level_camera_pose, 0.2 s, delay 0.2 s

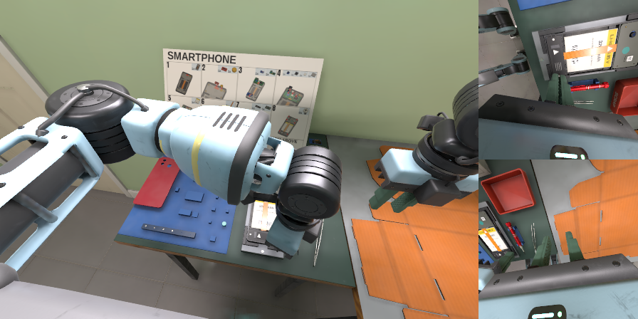R 283 325 173, 0 100 1, 99 0 -17, 30. L 91 406 136, 0 100 0, 52 0 85, 3. Base. Head 9 49. Camera 442, 0 75 66, 100 0 0
R571581293500600501599500483030 L523602284500600500552500585003 B500500500 E500500

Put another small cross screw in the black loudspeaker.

L523602284500600500552500585005
